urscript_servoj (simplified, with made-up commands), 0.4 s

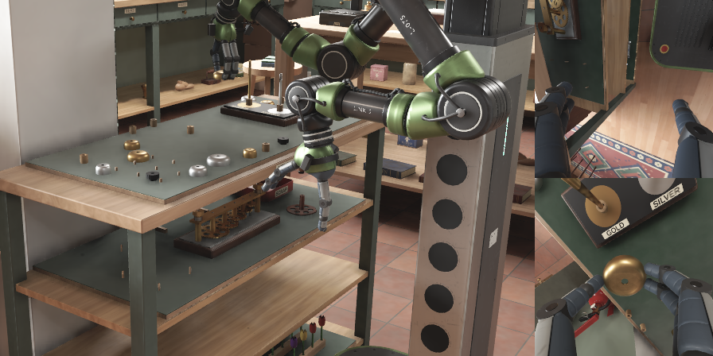R joints -5 31 91 -20 -87 -152, 678 -203 147, 0 1 -100, -89 46 0, 51, tips 0 -35 145, 12 34 146, -12 33 147. L joints -3 -51 143 0 -108 0, 176 216 -8, 39 -2 -92, -92 5 -39, 126, tips 0 75 145, 12 -74 147, -12 -74 147. Torso joints 577. Base. Camera -638 1573 565, 52 -80 -31, -83 -55 3
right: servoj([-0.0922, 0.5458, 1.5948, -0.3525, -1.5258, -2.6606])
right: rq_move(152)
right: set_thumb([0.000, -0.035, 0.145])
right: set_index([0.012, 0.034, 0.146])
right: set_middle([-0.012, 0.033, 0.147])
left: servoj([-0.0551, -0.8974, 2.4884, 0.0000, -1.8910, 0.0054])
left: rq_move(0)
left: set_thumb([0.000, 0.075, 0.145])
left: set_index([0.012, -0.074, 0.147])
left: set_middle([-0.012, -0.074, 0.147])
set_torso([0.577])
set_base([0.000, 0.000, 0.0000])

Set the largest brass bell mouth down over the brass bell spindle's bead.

right: servoj([0.0709, 0.5815, 1.7067, -0.2562, -1.6306, -2.8307])
right: rq_move(182)
right: set_thumb([0.000, -0.027, 0.144])
right: set_index([0.012, 0.030, 0.146])
right: set_middle([-0.012, 0.023, 0.145])
set_base([0.000, 0.000, -0.0002])
